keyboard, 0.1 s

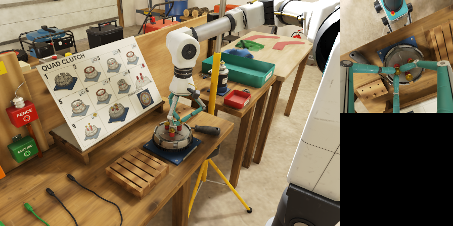R 37 524 716, -2 100 -2, -100 -2 1, 15, tips 0 -9 166, 14 8 168, -14 8 167. Base. Camera 591, 0 54 84, 100 0 0

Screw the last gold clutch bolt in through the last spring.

> f2 x15
